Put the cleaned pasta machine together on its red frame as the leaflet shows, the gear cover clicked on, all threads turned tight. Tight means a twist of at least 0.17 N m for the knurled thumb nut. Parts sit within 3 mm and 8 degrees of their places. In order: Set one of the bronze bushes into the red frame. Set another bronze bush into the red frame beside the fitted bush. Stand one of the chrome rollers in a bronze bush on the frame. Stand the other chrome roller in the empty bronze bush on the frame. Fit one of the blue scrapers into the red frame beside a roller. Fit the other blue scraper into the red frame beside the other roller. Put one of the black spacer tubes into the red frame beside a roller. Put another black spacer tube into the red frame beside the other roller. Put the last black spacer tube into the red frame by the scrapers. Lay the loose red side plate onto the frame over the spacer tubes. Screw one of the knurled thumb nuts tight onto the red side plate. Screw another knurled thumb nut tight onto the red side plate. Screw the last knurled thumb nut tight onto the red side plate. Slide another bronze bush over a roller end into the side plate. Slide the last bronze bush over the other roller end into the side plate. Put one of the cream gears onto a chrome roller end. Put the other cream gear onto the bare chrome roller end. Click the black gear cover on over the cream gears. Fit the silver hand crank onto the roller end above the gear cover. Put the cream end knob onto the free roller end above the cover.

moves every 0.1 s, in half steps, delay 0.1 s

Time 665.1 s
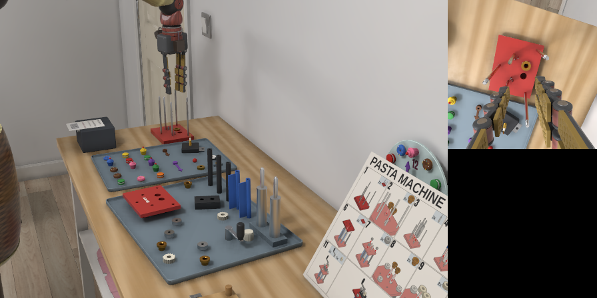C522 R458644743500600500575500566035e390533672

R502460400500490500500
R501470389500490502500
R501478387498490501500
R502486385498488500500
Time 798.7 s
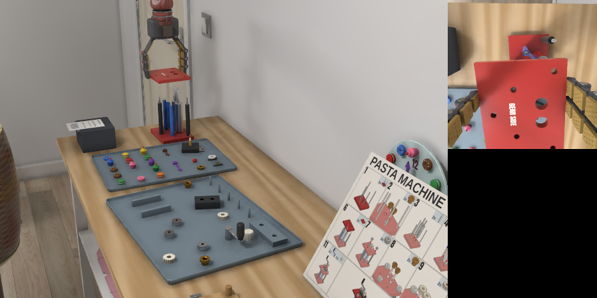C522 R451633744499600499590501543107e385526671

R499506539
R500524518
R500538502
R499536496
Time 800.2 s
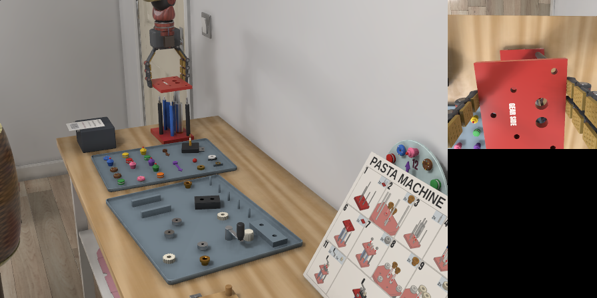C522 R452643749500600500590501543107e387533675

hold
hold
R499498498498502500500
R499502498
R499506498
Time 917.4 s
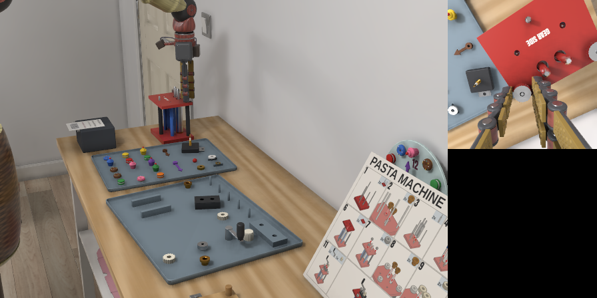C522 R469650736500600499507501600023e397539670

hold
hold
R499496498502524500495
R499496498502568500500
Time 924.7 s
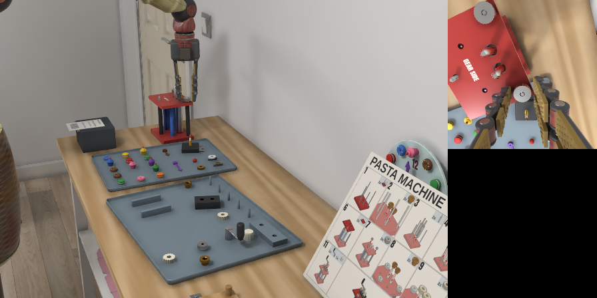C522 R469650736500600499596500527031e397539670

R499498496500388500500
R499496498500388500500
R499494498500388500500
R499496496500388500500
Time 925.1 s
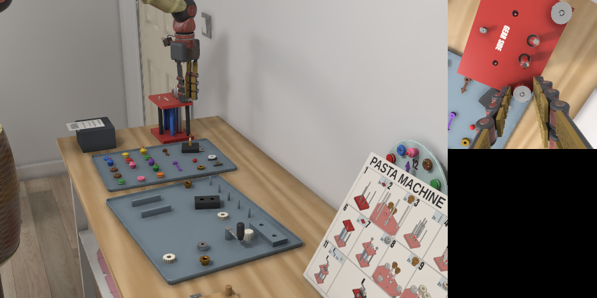C522 R469650736500600499545501590031e397539670

R499496496500412500500
R499496496500458500500
R499496498500490500500
hold
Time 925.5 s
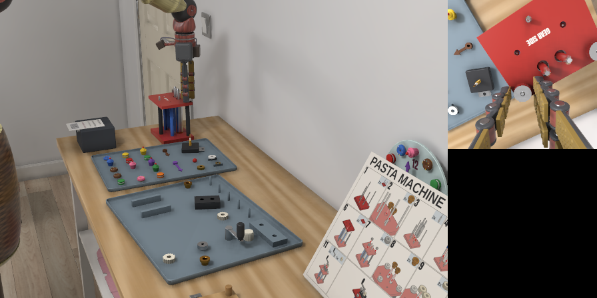C522 R469650736500600499506501600031e397539670

hold
R499496496502500500481
hold
R499496496500500500500
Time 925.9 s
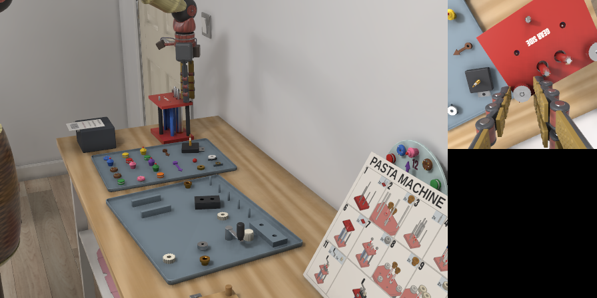C522 R469650736499600500506500600031e397539670

hold
hold
hold
hold
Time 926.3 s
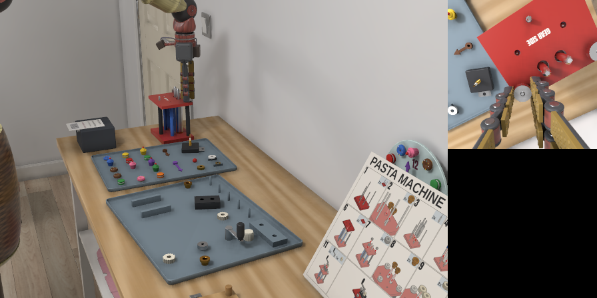C522 R469650736499600499506501600022e397539670

hold
R499496498500518500500
R499496498500548500500
R499496498500570500500
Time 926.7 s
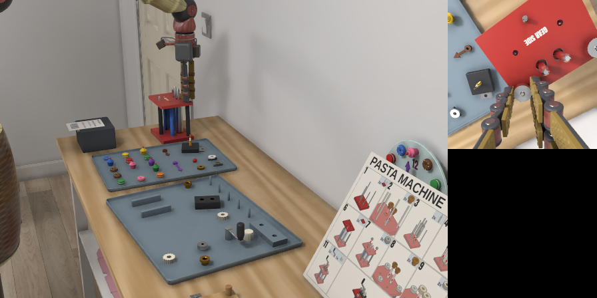C522 R469650736499600499522501598021e397539670

R499496498500578500500
R499496498500580500500
R499496498502582500500
R499496498502568500500
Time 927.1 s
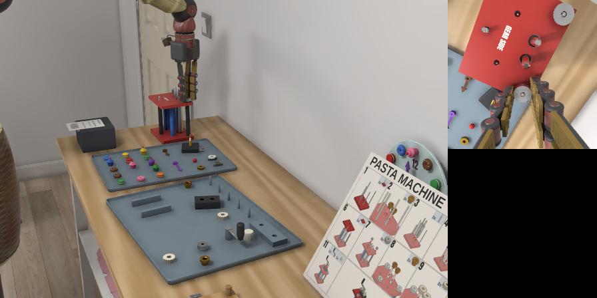C522 R468650736499600499572501570022e397539670

R499496498500542498500
R499496498500524498500
R499496496500520500500
R499496496500520500500
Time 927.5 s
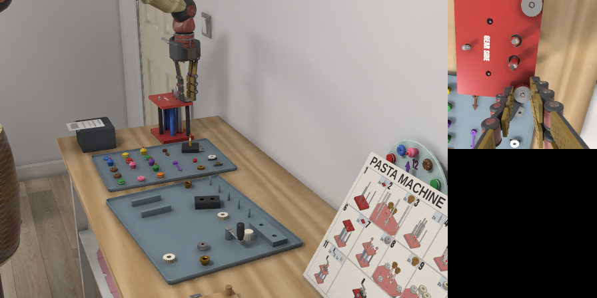C522 R468650736499600499586501551022e397539670

R499496496500520500500
R499496496500528500500
R499496496500542500500
R499496496500552500500
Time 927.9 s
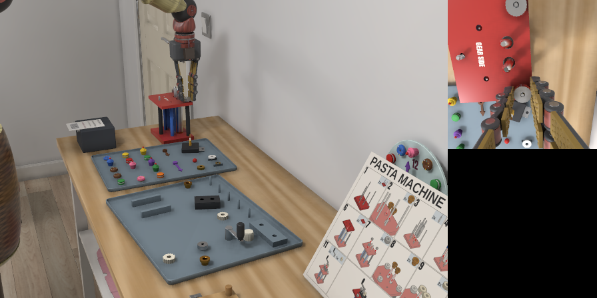C522 R468650736499600499593501536022e397539670

R499496496500554500500
R499496496500554500500
R499496496500554500500
R499496498500542500500
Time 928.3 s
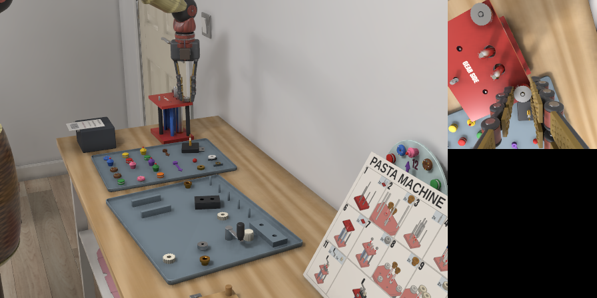C522 R468650736499600499600501493022e397539670

R499496498500522498500
hold
R499496496
R499496496500502500500
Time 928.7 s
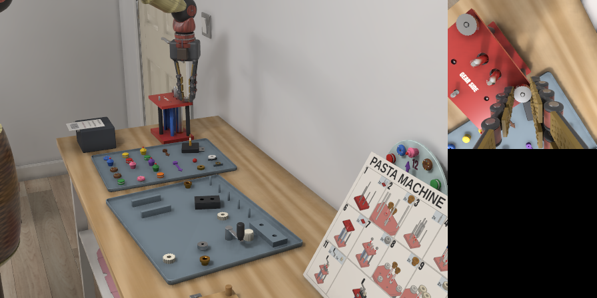C522 R468650736499600499599500484021e397539670

hold
hold
R499496496500502500514
hold
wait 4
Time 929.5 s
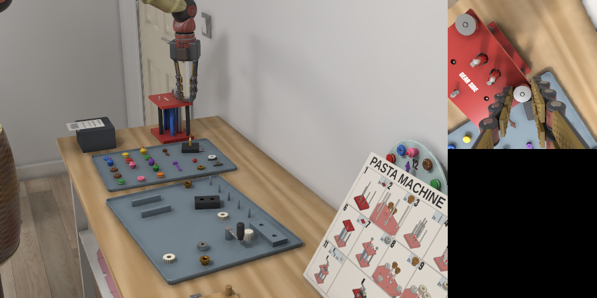C522 R469650736499600499599501483033e397539670

hold
hold
R499488496
R499472496500498500500
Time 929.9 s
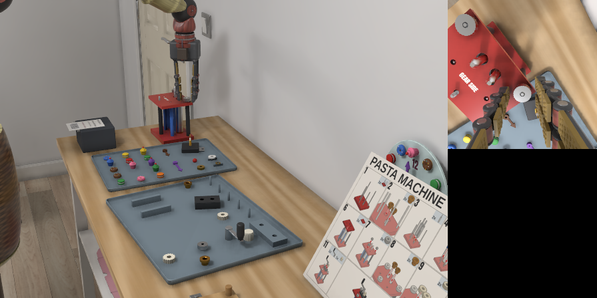C522 R469650736499600499599501483036e397539670

R500458485502496500500
R500450469502490500500
R503450447500482500500
R506456427500476500500
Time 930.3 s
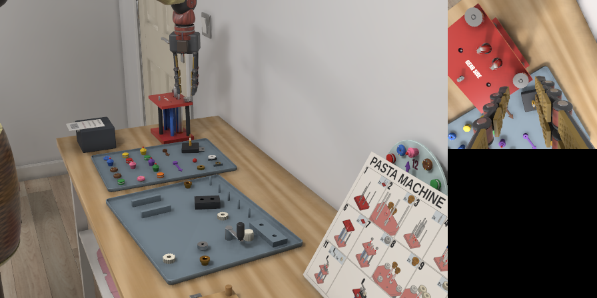C522 R469641731500600500600500491036e395531665

R508466411500470500500
R510474402500466500500
R510480395498462500500
R508486393498462500500
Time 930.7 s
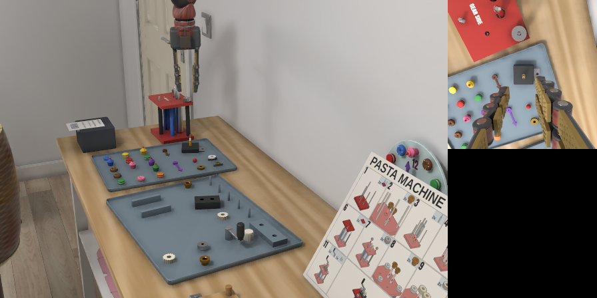C522 R471635711500600500599500515036e394519654

R508490393498462500500
R510492393498464500500
R510494395498464500500
R510498395498462501500
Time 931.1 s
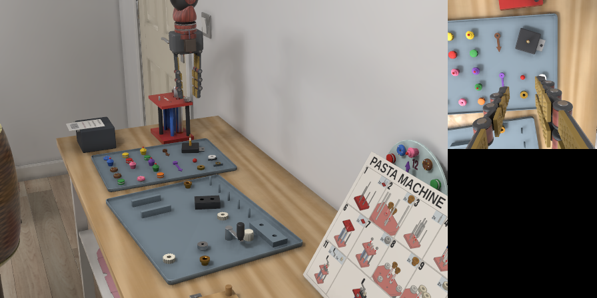C522 R473634688500600500591500542036e393512642

R510502395500462502500
R510504395500462500500
R508504393498464500500
R508504395498464500500
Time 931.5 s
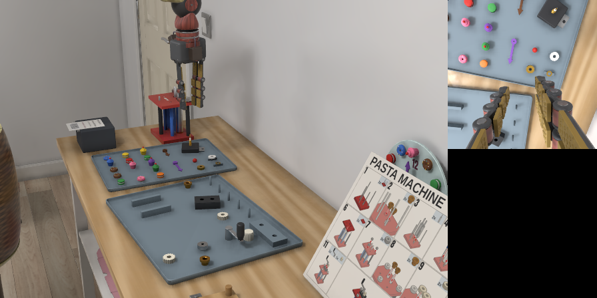C522 R475635666500600500576500565035e393508631

R508508395498462500500
R508510395498462500500
R509510397498462500500
R507510397498462500500
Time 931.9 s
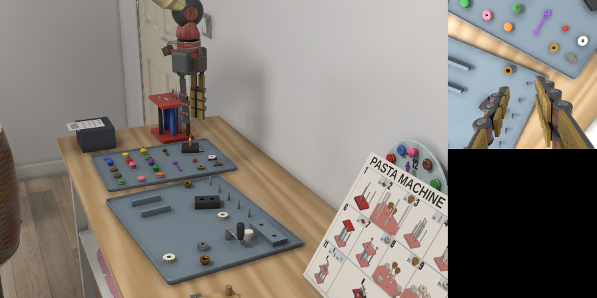C522 R477638646500600500557500582036e394507623

R507512397498462500500
R507514397498464500500
R507516397498464500500
R507518397498462500500
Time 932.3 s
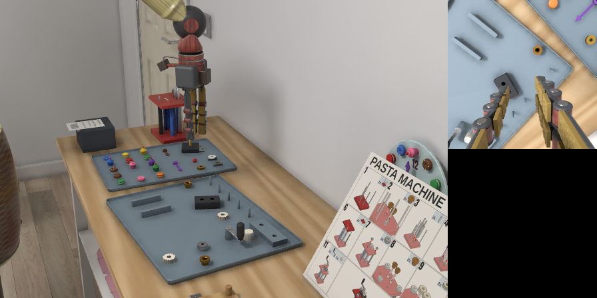C522 R480642621500600500530500596036e397508610

R507520399498462500500
R507520399499462498500
R507522397499462498500
R505524396498462500500
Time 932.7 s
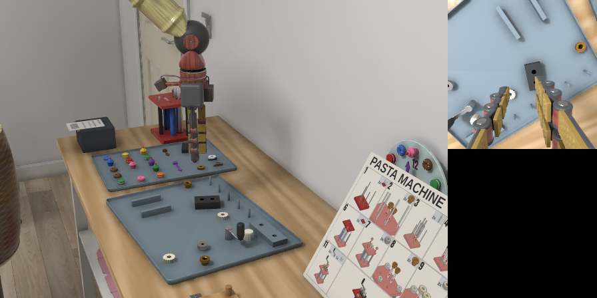C522 R482647599500600501501499600036e400510600

R507528399498464500500
R509532399498464500500
R506536401498464500500
R506540401498464500500
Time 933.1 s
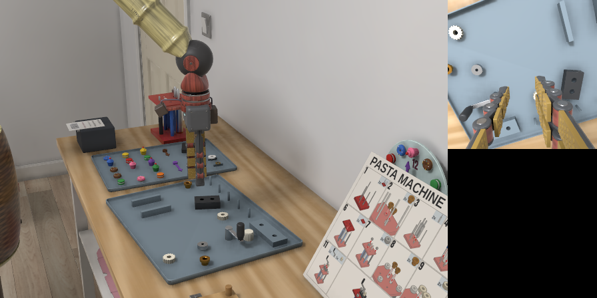C522 R484655577499600501474499597036e404517589

R506544409498466500500
R505550421499470498500
R505554439499478498500
R501556463498486500500
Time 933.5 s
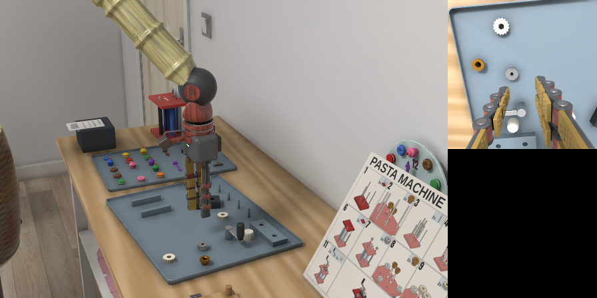C522 R485665561499600501455499589036e408524581

R498548483496492499500
R497536495
R498518501499500498500
R496506501
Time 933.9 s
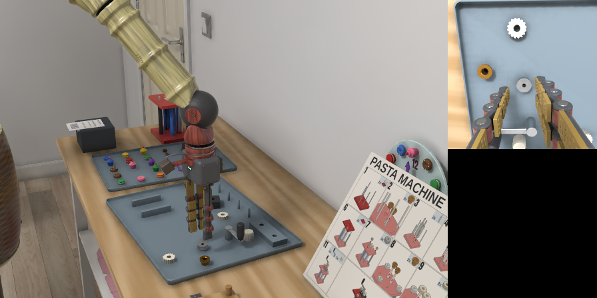C522 R486675557499600500451500587036e412532577

hold
hold
Re502518500
hold
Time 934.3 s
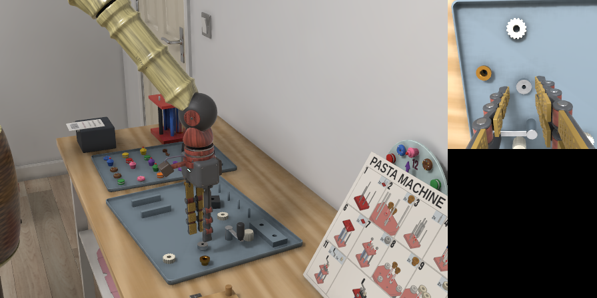C522 R486675557500600500451500587036e412533577

R498496501
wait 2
R498496501
R497496505
hold
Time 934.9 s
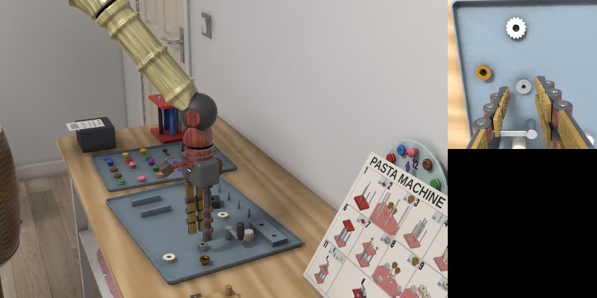C522 R486675557500600500451500587036e412533577

hold
hold
R496506499
R496516499
R496524499
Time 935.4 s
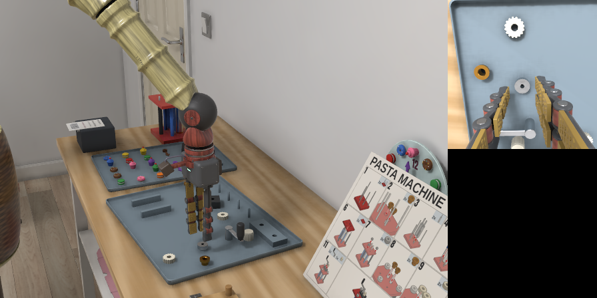C522 R485677557500600500451500587036e412534577

R498524500
R498520501
R498514501
hold
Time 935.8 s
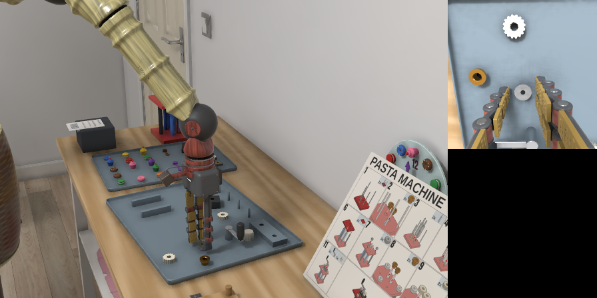C522 R486682557500600500451500587036e414538577

hold
hold
hold
R498496501500500500482
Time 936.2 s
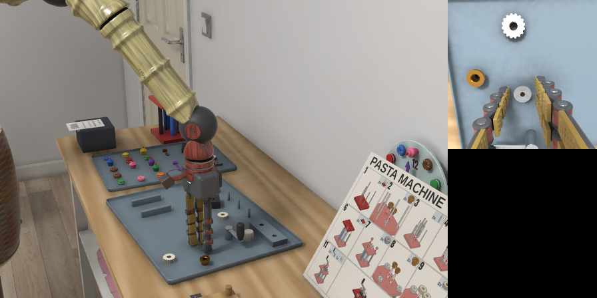C522 R486683557500600500451500587036e414538577

hold
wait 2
R496496499
hold
hold
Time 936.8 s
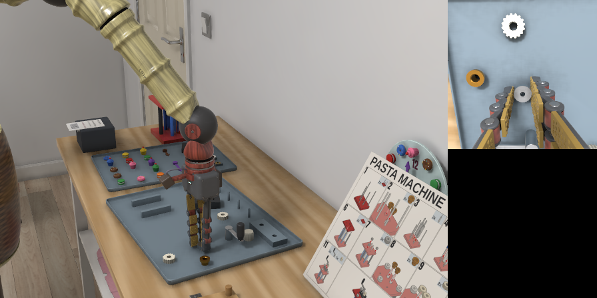C522 R486683557500600500451500587022e414538577

hold
R498494501
R498482501
R497464505500498500500
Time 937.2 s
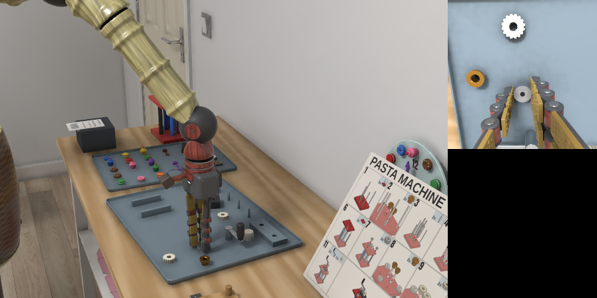C522 R486682557500600500451500587022e414537577

R493448519500494500500
R489440536500488500500
R485438560500480500500
R481440578500474500500
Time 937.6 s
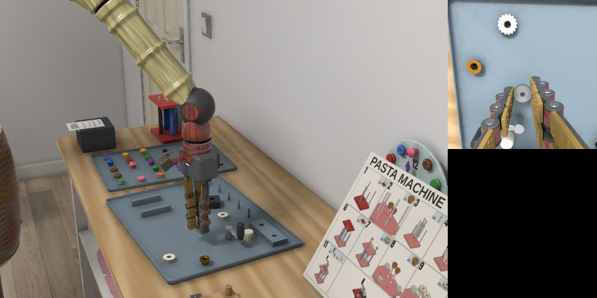C522 R484670565500600500443500582022e409527582

R478446589500470500500
R476450595501468502500
R475456599501466502500
R475460601502466500500
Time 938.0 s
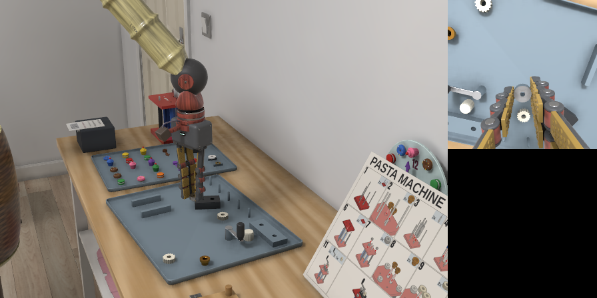C522 R480660585500600499426500567022e404517593

R475462601502466500500
R474464603502466500500
R474466603502464500500
R476468605502464500500
